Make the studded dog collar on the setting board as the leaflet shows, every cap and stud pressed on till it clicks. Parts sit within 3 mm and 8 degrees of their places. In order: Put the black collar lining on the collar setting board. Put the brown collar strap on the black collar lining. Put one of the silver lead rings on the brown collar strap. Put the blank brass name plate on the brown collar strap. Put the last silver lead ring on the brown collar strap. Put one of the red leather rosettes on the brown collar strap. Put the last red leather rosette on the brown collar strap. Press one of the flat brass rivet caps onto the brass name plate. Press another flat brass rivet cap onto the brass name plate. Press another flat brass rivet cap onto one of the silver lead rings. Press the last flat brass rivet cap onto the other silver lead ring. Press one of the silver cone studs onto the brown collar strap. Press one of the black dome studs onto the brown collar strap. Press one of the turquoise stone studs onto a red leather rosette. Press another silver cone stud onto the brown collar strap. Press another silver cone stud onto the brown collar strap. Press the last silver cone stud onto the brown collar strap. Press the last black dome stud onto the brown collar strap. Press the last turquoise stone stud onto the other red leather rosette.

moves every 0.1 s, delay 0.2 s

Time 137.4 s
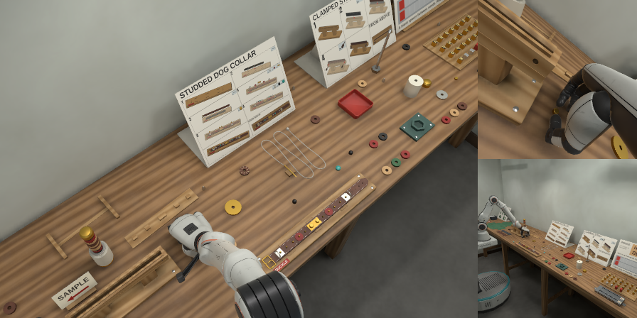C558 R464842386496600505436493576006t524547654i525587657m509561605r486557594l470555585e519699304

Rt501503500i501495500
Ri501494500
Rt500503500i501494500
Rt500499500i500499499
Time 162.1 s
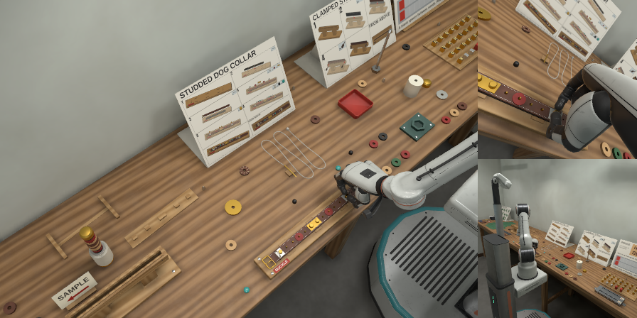C558 R596833429497600506445493583000t526551655i526579657m509564589r486561579l468560572e691697419

hold
R501502501t499506498i501495498
Rt499507498i501494498
hold
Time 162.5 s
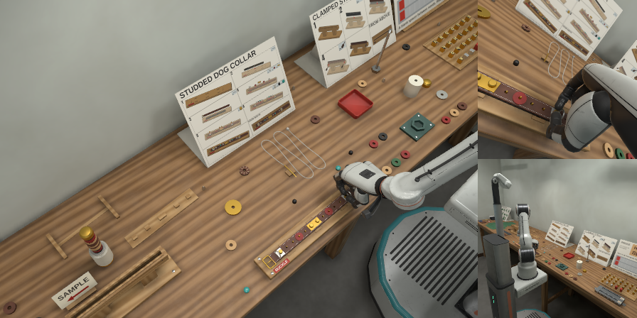C558 R596834429496600506445493583000t526552654i526579657m509564589r486561579l468560572e690698418

Rt500508497i501493497m500500501l501499501
R501505501t501512494i502489494
R501509501t501513494
R501511501l501500500
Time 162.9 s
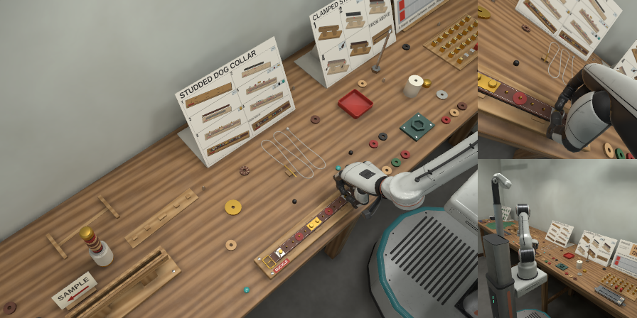C558 R595834429496600506445493583000t526551654i526579657m509564589r486561579l469559572e690698418

R501513501i502488494
R501513502
R501513502
hold
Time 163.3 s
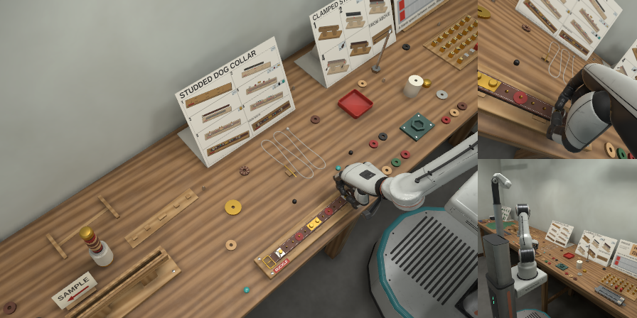C558 R595835429495600506445493583000t525551653i526579655m509564590r486561580l469559572e689698418

hold
R502508501t500507498i501494498
R502504501t500500501i500499500
R502503502t500499500i500501500
Rt500498500i500502500
R502503501t500497500i500503500
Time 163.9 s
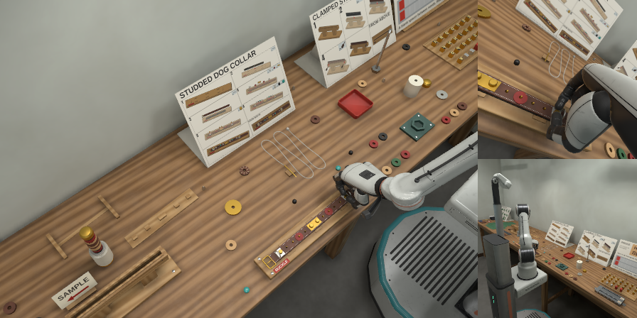C558 R595835429496600506445493583000t525551653i526579655m509564590r486561580l469559572e690698418

Rt500497500i500503500
Rt500493502i499508501m500499506r500497504l501498503
Rt499492502i498509501m500499508r501496505l501496505
R501500501t499492503i498509502m500500508r500500507l500499506
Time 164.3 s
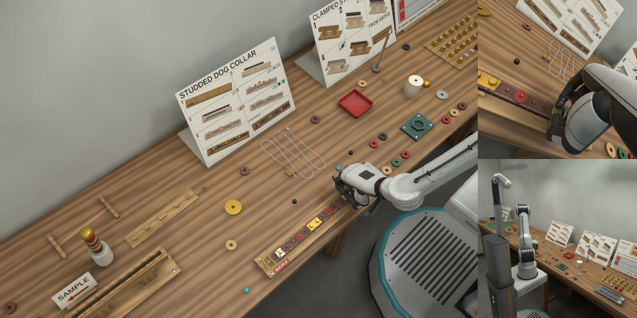C558 R596835429496600506445493583004t525548653i526583655m509564591r486560581l469559573e689698418

R501494501t499493503i499502501m500500508r500499505l500499504
R502485501t499494503i500499501m500500503
R504478504t500499501i500497500m500500503r500500503l501500502
R506476508t500505499m500500503r500500503l501500502
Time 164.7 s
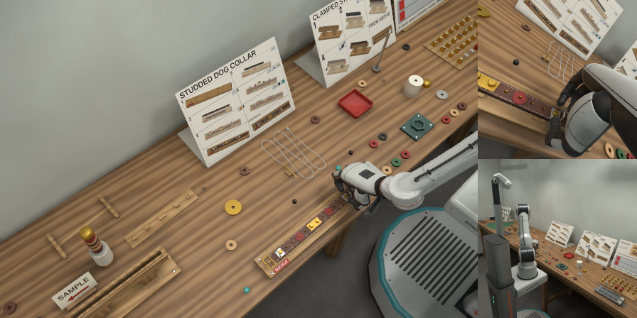C558 R596832429497600506445493583016t524539656i524590657m509563601r486557588l469556579e691697419

R511482517500502500500m500499504r500500503l501500502
R515488525500505500500r500500503l500500502
R521491533500507500500r500500503l500500503
R526492541500508500500
